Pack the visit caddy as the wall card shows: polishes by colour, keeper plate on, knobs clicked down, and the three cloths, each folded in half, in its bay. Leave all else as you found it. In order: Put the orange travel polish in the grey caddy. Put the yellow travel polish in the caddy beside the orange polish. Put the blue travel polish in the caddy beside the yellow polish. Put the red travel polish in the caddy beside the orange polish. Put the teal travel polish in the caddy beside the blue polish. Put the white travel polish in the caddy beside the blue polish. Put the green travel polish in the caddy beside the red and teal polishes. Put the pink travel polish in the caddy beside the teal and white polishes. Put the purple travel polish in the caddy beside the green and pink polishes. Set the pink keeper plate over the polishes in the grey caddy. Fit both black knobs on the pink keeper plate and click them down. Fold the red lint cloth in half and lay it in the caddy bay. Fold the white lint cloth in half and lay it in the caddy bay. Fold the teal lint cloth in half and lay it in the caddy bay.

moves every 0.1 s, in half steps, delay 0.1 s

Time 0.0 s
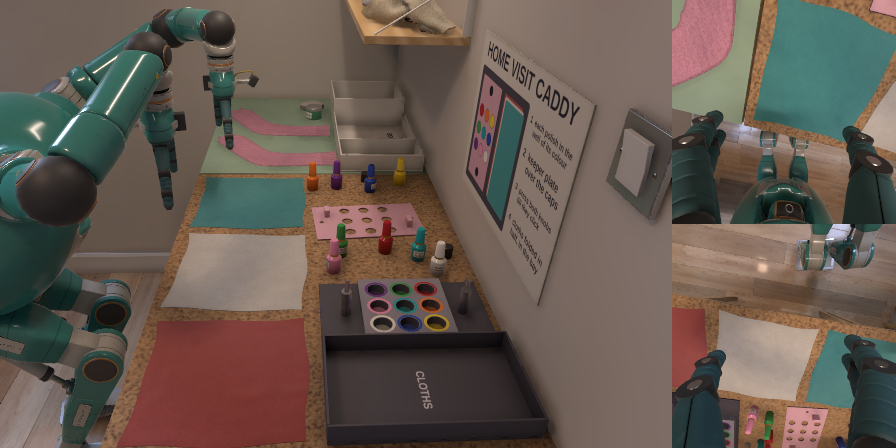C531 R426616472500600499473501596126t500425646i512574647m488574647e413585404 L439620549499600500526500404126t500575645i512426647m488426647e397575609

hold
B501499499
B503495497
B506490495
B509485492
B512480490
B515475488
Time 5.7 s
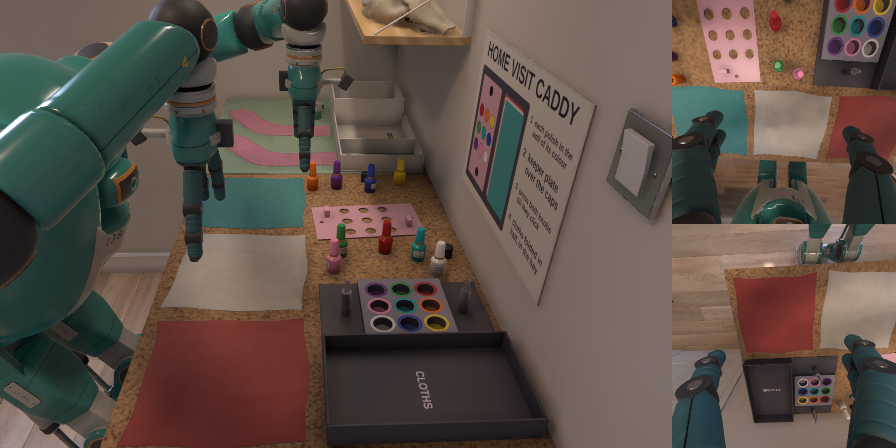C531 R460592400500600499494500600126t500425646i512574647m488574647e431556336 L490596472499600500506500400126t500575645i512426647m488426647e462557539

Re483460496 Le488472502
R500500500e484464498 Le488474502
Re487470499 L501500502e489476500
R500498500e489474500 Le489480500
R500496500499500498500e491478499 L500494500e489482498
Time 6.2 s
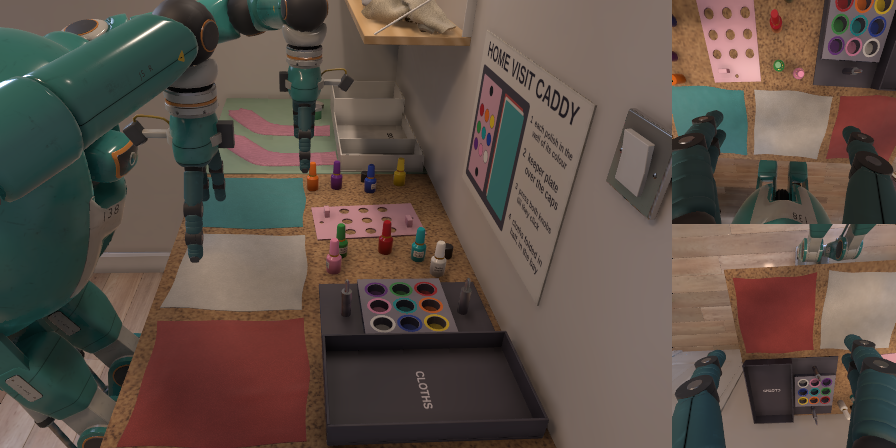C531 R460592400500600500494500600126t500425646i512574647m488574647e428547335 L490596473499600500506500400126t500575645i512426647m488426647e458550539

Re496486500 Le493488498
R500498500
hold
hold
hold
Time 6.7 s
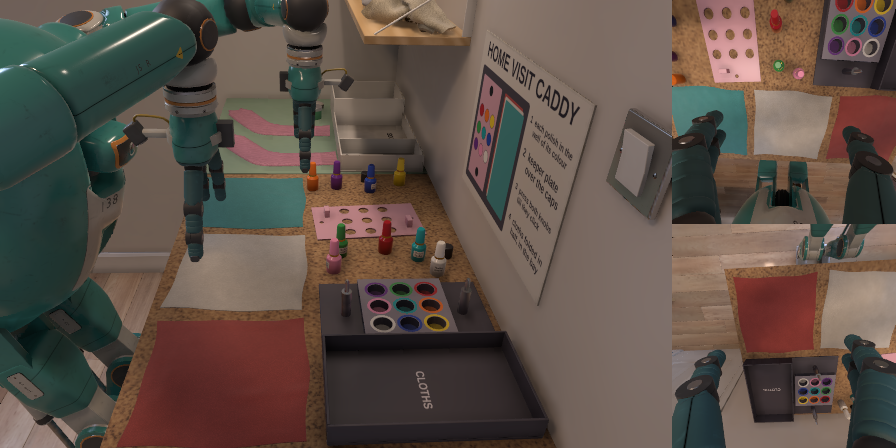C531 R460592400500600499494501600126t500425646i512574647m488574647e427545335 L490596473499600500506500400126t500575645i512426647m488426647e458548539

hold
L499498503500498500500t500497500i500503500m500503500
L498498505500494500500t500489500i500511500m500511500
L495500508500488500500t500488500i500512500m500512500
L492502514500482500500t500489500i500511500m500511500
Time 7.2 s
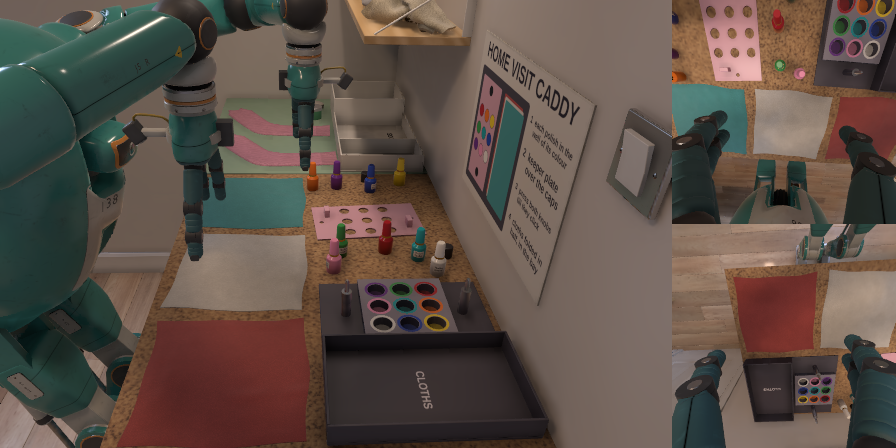C531 R460591400500600499494501600126t500425646i512574647m488574647e427545335 L489596474499600500510500401113t500566646i512436647m488436647e457548540

L491504521500476500500t500492500i500511500m500511500
R500500500 L490504525500472500500t500494500i500511500m500511500
L487504528500468500500t500495500i500511500m500511500
L485506529500464500500t500494500i500511500m500511500
L486506531500462500500t500493500i500511500m500511500
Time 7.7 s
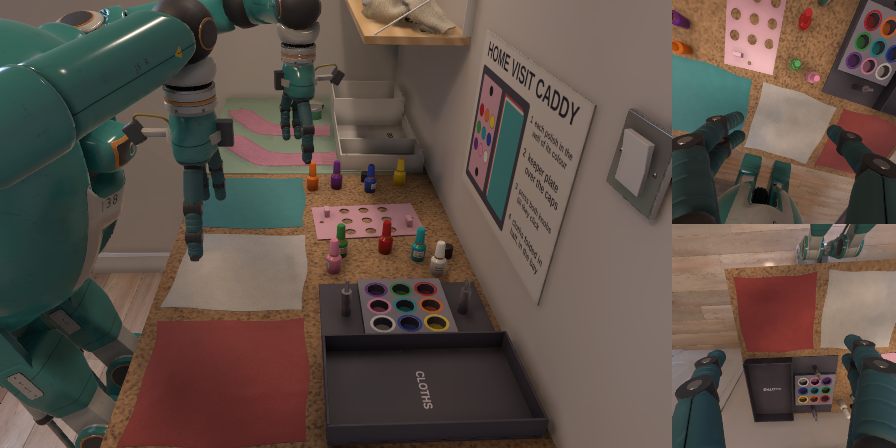C531 R460591400500600499494501600126t500425646i512574647m488574647e427545335 L485598481499600500540500408085t500555646i512453647m488453647e455548548

L486506531500464500500t500492500i500511500m500511500
L486506531500464500500t500492500i500511500m500511500
L486508531500464500500t500491500i500512500m500512500
L486506531500464500500t500491500i500512500m500512500
L486506531500462500500t500491500i500505500m500505500
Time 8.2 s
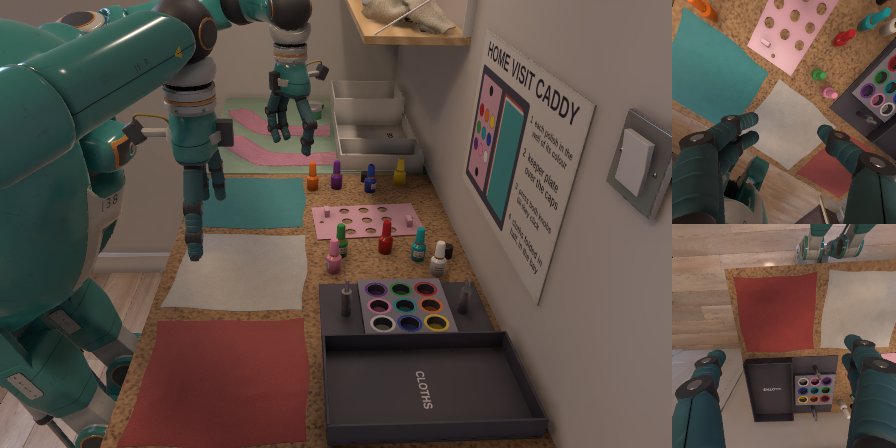C531 R460591400500600499494501600126t500425646i512574647m488574647e427545335 L482599489500600500566500425059t500543646i512468647m488468647e451549556

L486508531500462500500t500489500i500506500m500506500
L486508531500464500500t500488500
L486508531500464500500t500499499i500502499m500502499
L486508531500462500500t500490498i500510498m500510498
L486508531500462500500t500495500i500501500m500501500
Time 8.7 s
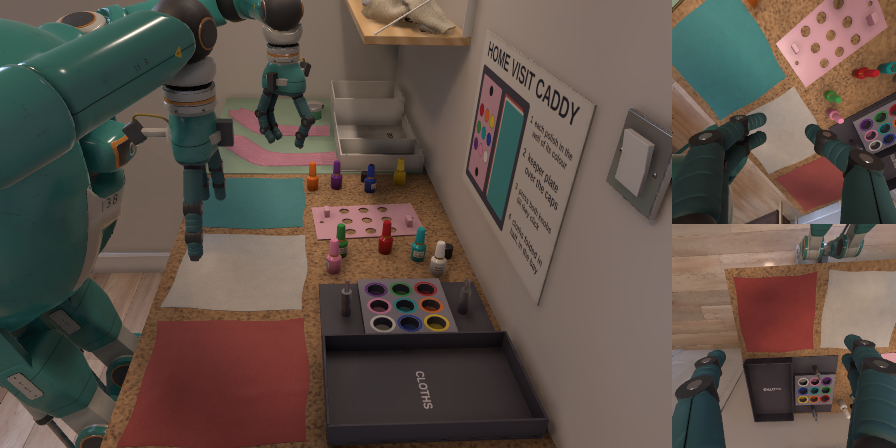C531 R460591400500600499494501600126t500425646i512574647m488574647e427545335 L478602498500600500590499456037t500530645i512476646m488476646e446549565

L486508531500464500500t500490498i500506499m500506499
L486508531501464502500t500499501i500497501m500497501
L486508531501464502500
L486508531500462500500t500502501e477492524
L486510531500462500500i500498500m500498500
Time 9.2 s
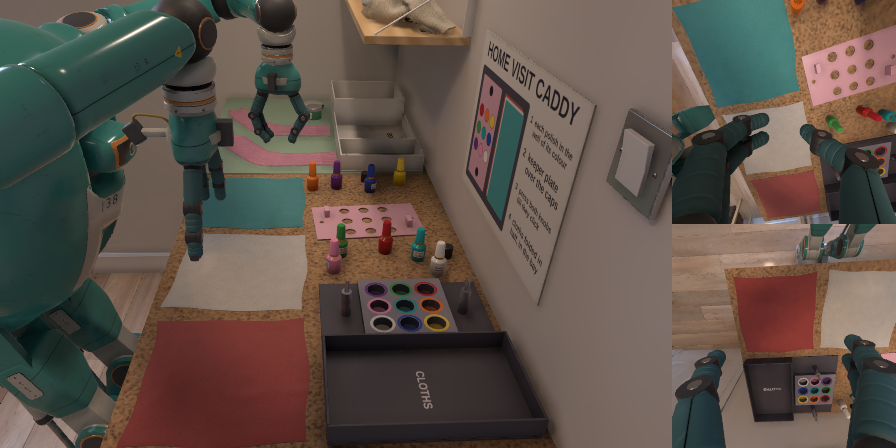C531 R460591400500600499494501600126t500425646i512574647m488574647e427545335 L474604506500600500599500489035t500527646i512475647m488475647e441548572

L486508531500464500500
L486510531500464500500
L486510531500462500500
L486510531500462500500
L486510531500464500500
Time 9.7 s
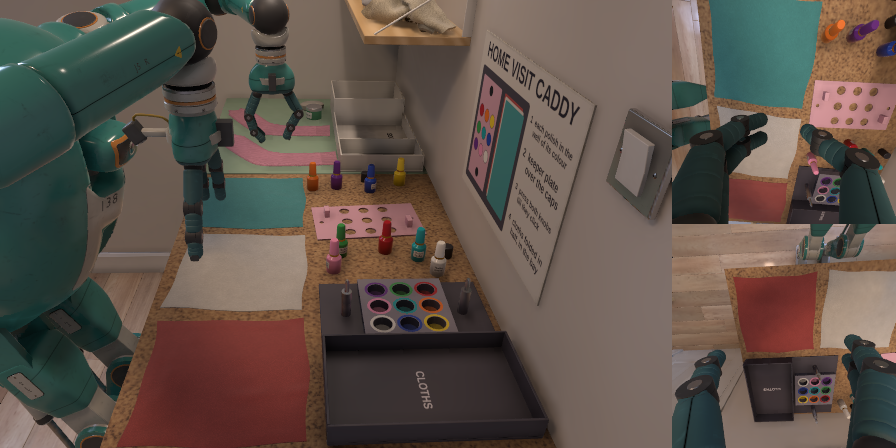C531 R460591400500600499494501600126t500425646i512574647m488574647e427545335 L471607514500600500598500520036t500527646i512474647m488474647e434548579

L486510531500464500500
L485512534500464500500
L485512534500462500500
L487510533500462500500
L486510531500464500500
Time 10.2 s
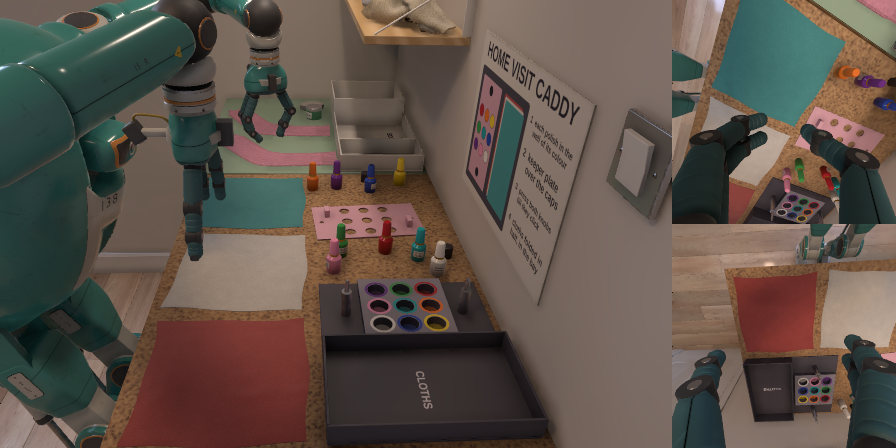C531 R460591400500600499494501600126t500425646i512574647m488574647e427545335 L467610523500600500583500555036t500527646i512474647m488474647e426548585

L486512531500464500500
L484512532500464500500
L485512534500462500500
L486512531500462500500
L486512531500464500500e471492513
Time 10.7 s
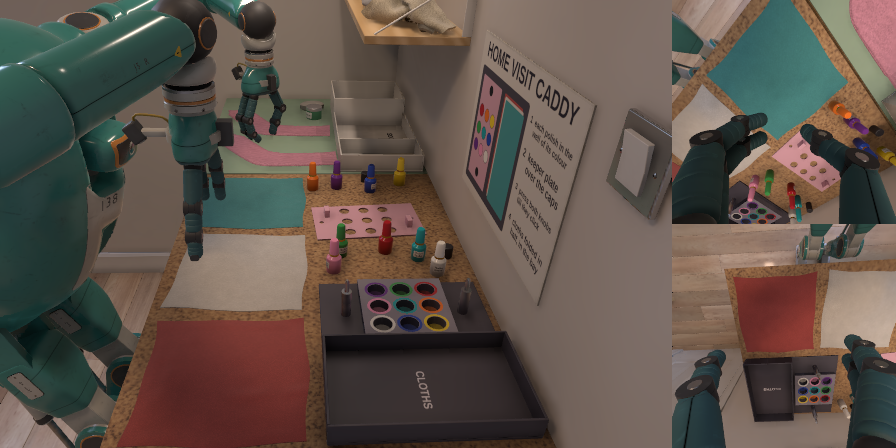C531 R460591400500600499494501600126t500425646i512574647m488574647e427545335 L463613532500600500560499580036t500527646i512474647m488474647e418548590

L486510531500464500500
L486510531500464500500
L485512534500464500500
L487514533500464500500
L486514531500462500500
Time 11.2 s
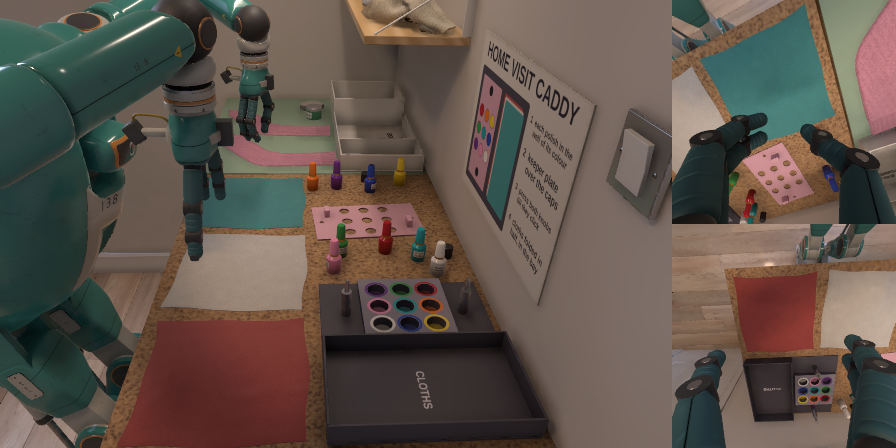C531 R460591400500600499494501600126t500425646i512574647m488574647e427545335 L459616540500600500529499596036t500527646i512474647m488474647e409547594

L485514529500464500500
L485512529500466500500
L489510526500470500500
L492508523500474500500
L494506517500480500500
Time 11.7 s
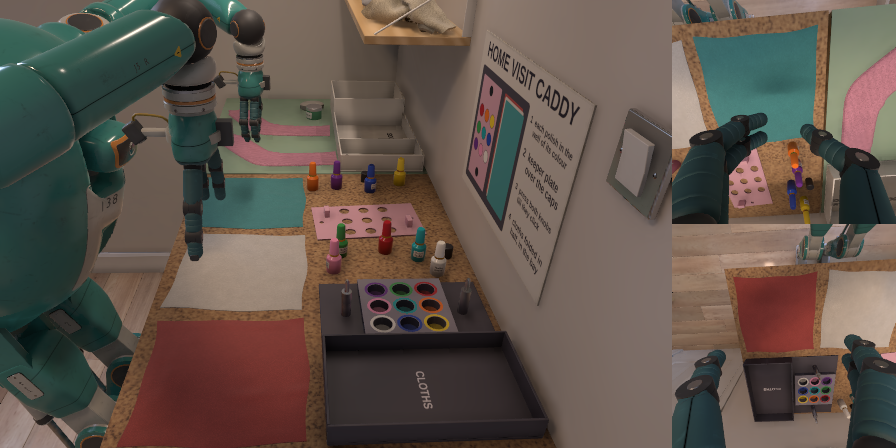C531 R460591400500600499494501600126t500425646i512574647m488574647e427545335 L456619547500600501503499600036t500527646i512474647m488474647e402547596

L494506513500484500500
L495504508500490500500
L498502505500494500500
hold
L501500502
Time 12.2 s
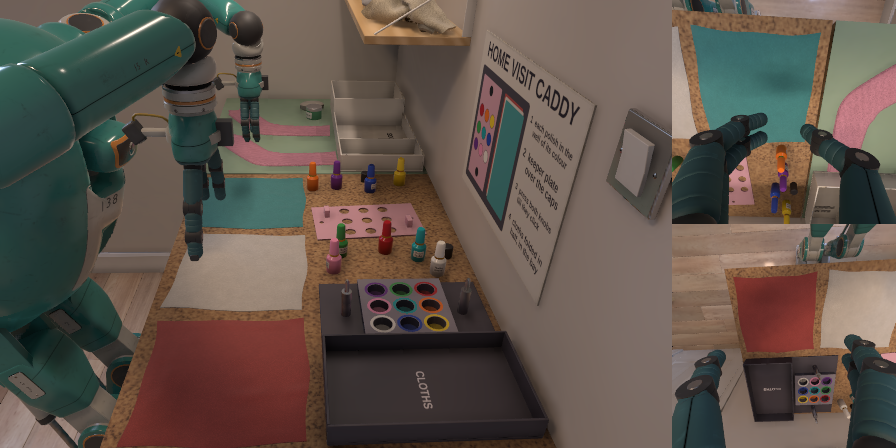C531 R460591400500600499494501600126t500425646i512574647m488574647e427545335 L455620549500600501494500600036t500527646i512474647m488474647e400546597

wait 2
B501500500
B509498500
B524495500
B538491499
B547489499
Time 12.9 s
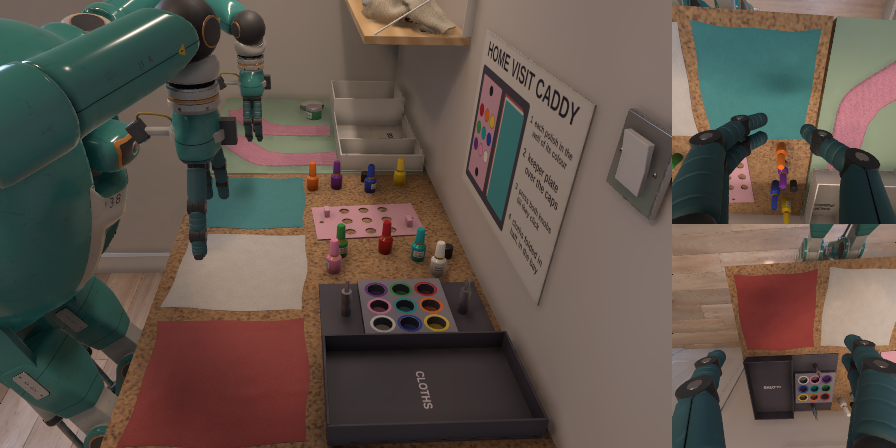C531 R465591399501600499494501600126t500425646i512574647m488574647e436545333 L460619548501600500494500600036t500527646i512474647m488474647e408546595

B547490499
B537492499
B521495500
hold
hold
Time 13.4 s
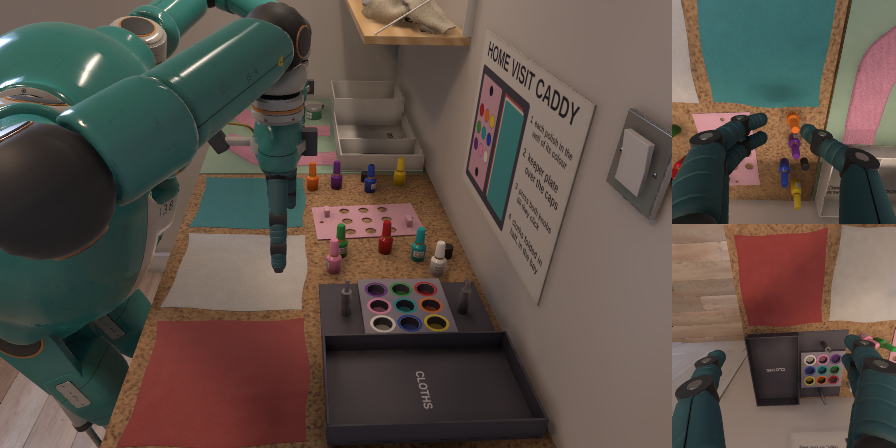C531 R487592396500600499494501600126t500425646i512574647m488574647e452545331 L482620545500600501495499600036t500527646i512474647m488474647e425546592

hold
hold
hold
hold
hold
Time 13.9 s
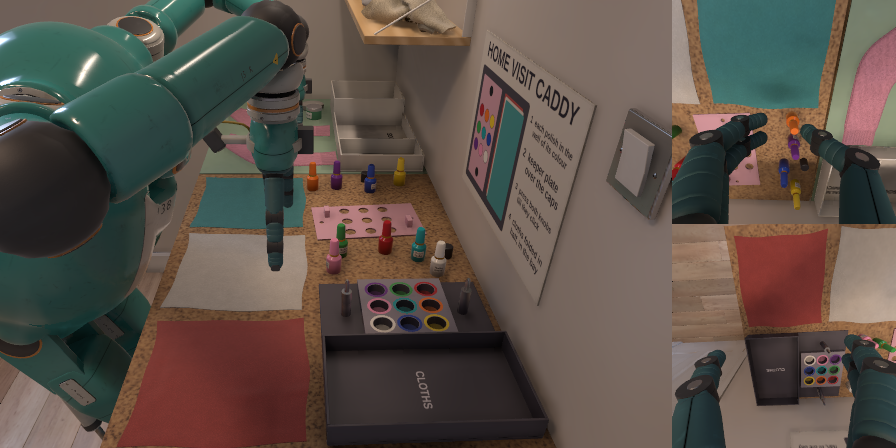C531 R485591396500600499494501600126t500425646i512574647m488574647e451545331 L480620545500600501495499600036t500527646i512474647m488474647e424546592

hold
hold
hold
B501498500
B502492501
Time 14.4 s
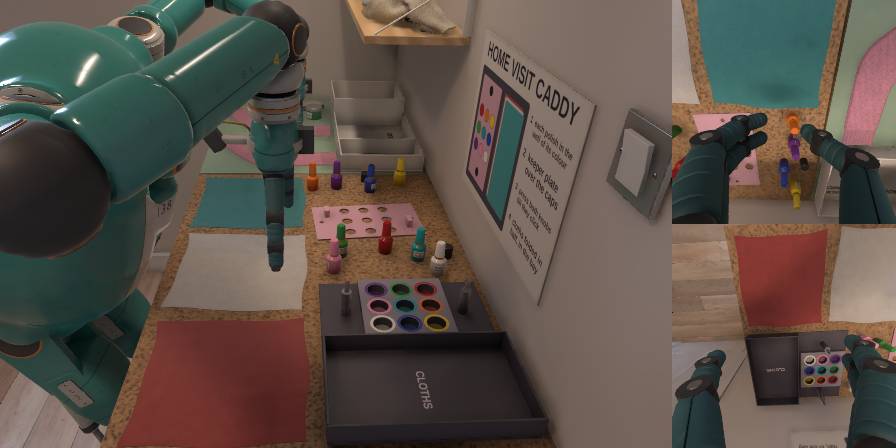C531 R485591396500600499494501600126t500425646i512574647m488574647e451545331 L480620545500600500495500600036t500527646i512474647m488474647e425546592

B505483501
B507475502
B509471502
B509472502
B508476501
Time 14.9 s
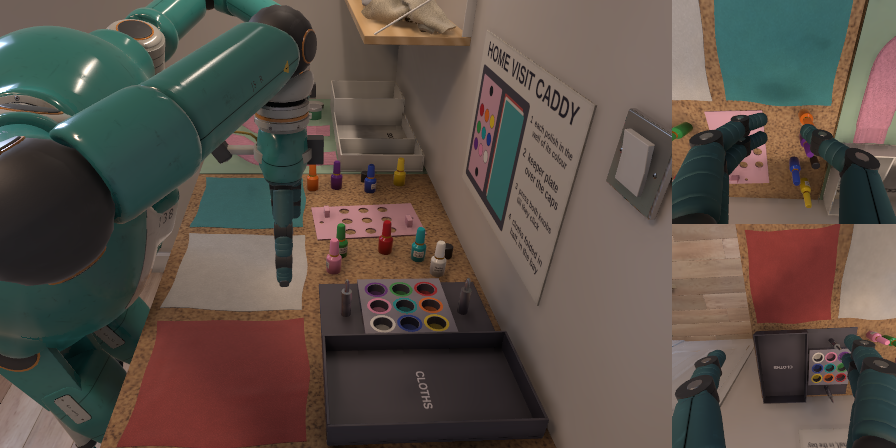C531 R489591385500600499493501600126t500425646i512574647m488574647e457545319 L483620534500600501494499600036t500527646i512474647m488474647e428546580

B505482501
B503491501
hold
hold
hold
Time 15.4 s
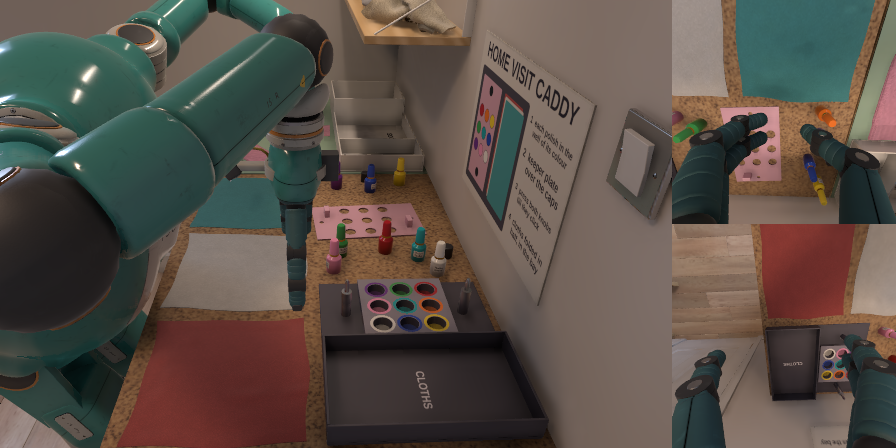C531 R492591380500600499493501600126t500425646i512574647m488574647e459545314 L486620529500600501494499600036t500527646i512474647m488474647e430546576

hold
hold
hold
hold
L500502506
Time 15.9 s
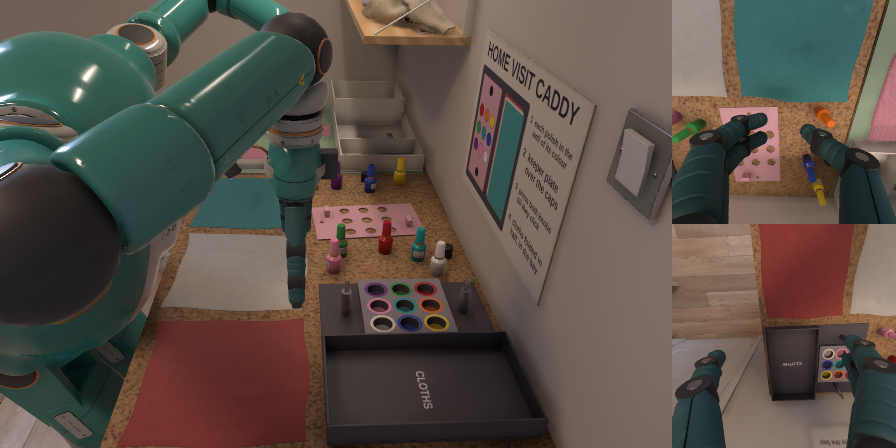C531 R492591380500600499493501600126t500425646i512574647m488574647e459545314 L486620529500600501494499600036t500527646i512474647m488474647e430546576

L502504512
L506508521
L508512531
L508516544
L510520554
